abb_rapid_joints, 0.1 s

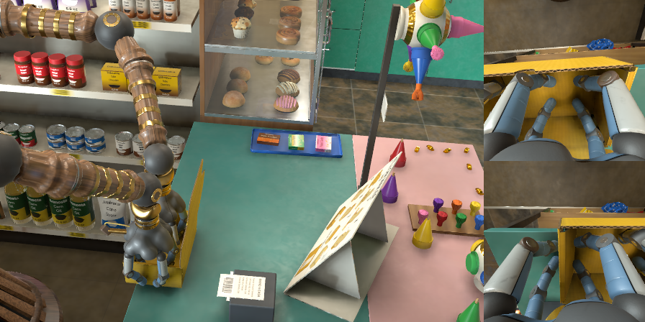R joints 35 97 -127 96 94 -53 16, 684 -218 31, 0 0 -100, 76 65 0, 44, tips 0 -25 179, 37 1 179, 0 38 179, -25 0 180. L joints 5 91 -124 77 99 -58 17, 693 -72 21, 0 1 -100, -60 80 1, 55, tips 0 38 179, 36 0 178, 2 -37 178, -37 0 179. Torso joints 339. Base. Camera 918 -1304 1140, -1 83 -56, 100 3 3
T_ROB_R: MoveAbsJ [35.4,96.6,-126.8,95.8,93.6,-52.5,16.3], vmax, fine, tool0;
T_ROB_R: g_MoveTo 43.9;
T_ROB_R: Set_thumb [0.0,-25.4,179.4];
T_ROB_R: Set_index [37.5,1.2,179.1];
T_ROB_R: Set_middle [0.4,38.1,179.4];
T_ROB_R: Set_ring [-24.7,0.1,179.6];
T_ROB_L: MoveAbsJ [4.6,91.0,-123.6,77.3,99.1,-58.1,16.5], vmax, fine, tool0;
T_ROB_L: g_MoveTo 55.1;
T_ROB_L: Set_thumb [0.0,37.8,178.8];
T_ROB_L: Set_index [35.7,0.0,178.5];
T_ROB_L: Set_middle [2.0,-36.9,178.3];
T_ROB_L: Set_ring [-37.2,0.2,178.7];
Set_torso [339.0];
Set_base [0.0,0.0,0.0];

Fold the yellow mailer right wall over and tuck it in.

T_ROB_R: MoveAbsJ [35.4,96.6,-126.8,95.7,93.7,-52.6,16.1], vmax, fine, tool0;
T_ROB_R: g_MoveTo 31.8;
T_ROB_R: Set_thumb [0.0,-16.4,175.4];
T_ROB_R: Set_index [27.5,0.2,175.1];
T_ROB_R: Set_middle [0.4,27.1,175.4];
T_ROB_R: Set_ring [-14.7,0.1,174.6];
T_ROB_L: MoveAbsJ [4.0,90.5,-124.0,76.2,99.4,-58.8,16.2], vmax, fine, tool0;
T_ROB_L: g_MoveTo 62.8;
T_ROB_L: Set_thumb [0.0,37.9,178.8];
T_ROB_L: Set_index [42.7,-1.0,180.5];
T_ROB_L: Set_middle [-4.0,-44.9,182.3];
T_ROB_L: Set_ring [-36.9,0.8,178.8];
